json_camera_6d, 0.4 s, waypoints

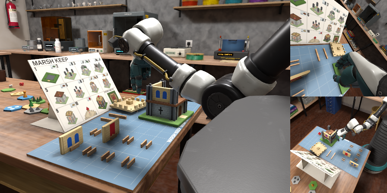R -28 -30 802, 1 96 28, -22 -27 94, 24, tips 15 27 124, 24 66 125, 7 66 125, -10 40 66, -21 39 59. Base. Camera 357, 0 -96 -27
{"arm": {"position": [-0.028, -0.030, 0.802], "rotation": [-0.975, 0.070, -0.209, -0.221, -0.270, 0.937], "gripper": 0.024, "thumb": [0.015, 0.027, 0.124], "index": [0.024, 0.066, 0.125], "middle": [0.007, 0.066, 0.125], "ring": [-0.010, 0.040, 0.066], "little": [-0.021, 0.039, 0.059]}, "base": [0.000, 0.000, 0.000]}

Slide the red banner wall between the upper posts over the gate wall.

{"arm": {"position": [-0.080, -0.004, 0.762], "rotation": [-0.792, 0.170, -0.587, -0.611, -0.218, 0.761], "gripper": 0.024, "thumb": [0.015, 0.027, 0.124], "index": [0.024, 0.066, 0.125], "middle": [0.007, 0.067, 0.125], "ring": [-0.010, 0.040, 0.066], "little": [-0.021, 0.039, 0.059]}, "base": [0.000, 0.000, 0.000]}
